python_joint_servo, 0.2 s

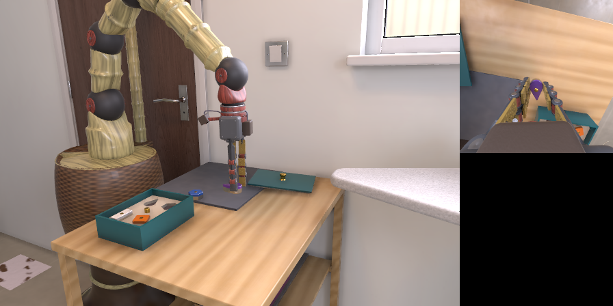R joints 4 13 33 86 0 48 -24, 612 -38 112, 1 0 -100, 34 -94 0, 30. Torso joints 113. Camera 1128 -768 436, -57 78 -27, 81 58 -3
arm.servo_j([0.068, 0.219, 0.569, 1.497, 0.001, 0.845, -0.416])
arm.gripper.move(0.030)
torso.move(0.113)

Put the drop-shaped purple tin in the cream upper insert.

arm.servo_j([0.086, 0.180, 0.574, 1.535, -0.002, 0.854, -0.258])
arm.gripper.move(0.023)
